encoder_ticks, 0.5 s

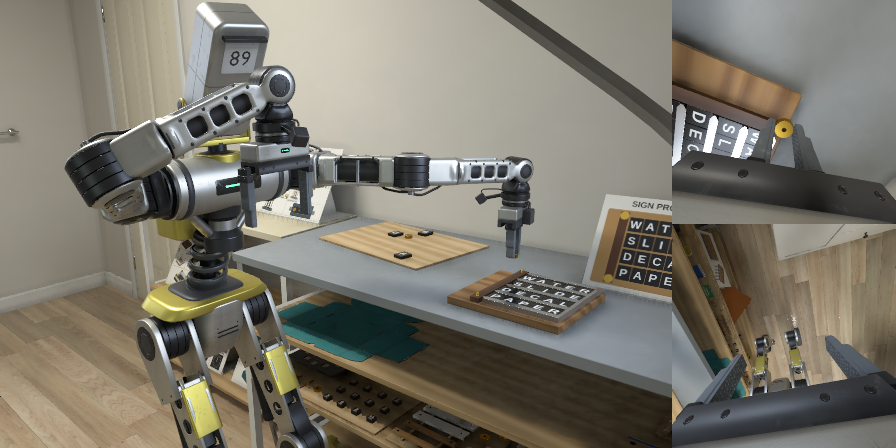R joints 109 33 -74 100 -68 112 -106, 386 -120 307, 0 0 -100, 0 -100 0, 110. L joints 91 15 96 54 -95 -86 120, 453 578 84, -1 0 -100, -15 99 0, 24. Torso joints 398. Base. Camera 1120 -726 519, -68 69 -24, 72 70 -4
3286,2425,1206,3191,1271,3322,841,110,3081,2216,3138,2666,972,1072,3414,24,398,0,0,2048

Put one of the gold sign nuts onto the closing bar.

3286,2424,1206,3190,1271,3322,841,110,3060,2258,3140,2535,988,1073,3618,16,398,0,0,2048
